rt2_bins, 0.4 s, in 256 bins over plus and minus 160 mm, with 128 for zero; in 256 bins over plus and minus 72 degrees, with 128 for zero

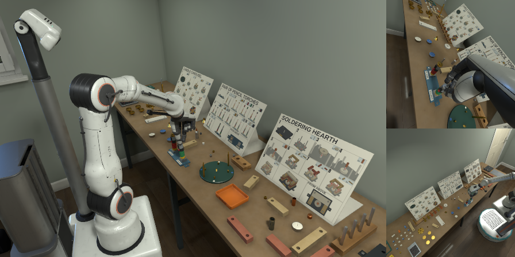R 405 411 138, 0 1 -100, 51 86 0, 9, tips 20 48 177, 34 82 178, 9 73 177, -14 59 84, -31 58 76. Base. Camera 153 -734 827, 24 85 -48, 95 -30 -7

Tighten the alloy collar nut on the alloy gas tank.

0 128 128 128 128 128 104 255 128 128 128 128 128 128 128 128 128 128 128 128 128 128 128 128 128 128
